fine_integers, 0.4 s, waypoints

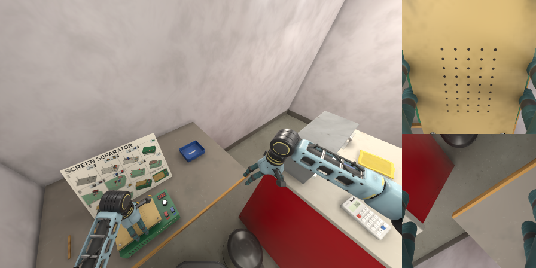R 418 -257 255, 0 0 -100, 0 100 0, 112, tips 19 -66 131, 19 66 131, -19 66 131, -19 -66 131. L 303 278 98, -1 1 -100, -80 -60 0, 107, tips 18 61 131, 19 -62 131, -19 -63 131, -19 61 132. Base. Head 0 43. Camera 136 0 776, 73 0 -68, 0 -100 0
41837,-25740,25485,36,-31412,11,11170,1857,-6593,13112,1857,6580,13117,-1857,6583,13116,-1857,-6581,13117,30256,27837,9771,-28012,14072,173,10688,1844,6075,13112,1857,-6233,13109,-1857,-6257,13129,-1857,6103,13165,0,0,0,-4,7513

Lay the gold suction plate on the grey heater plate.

41810,-25777,25489,36,-31422,12,11170,1857,-6583,13117,1857,6567,13123,-1857,6567,13123,-1857,-6567,13123,30254,27813,9886,-28007,14059,166,8472,1844,2589,13284,1857,-887,12908,-1857,-905,13034,-1857,876,12951,-1,-16,0,-6,7512
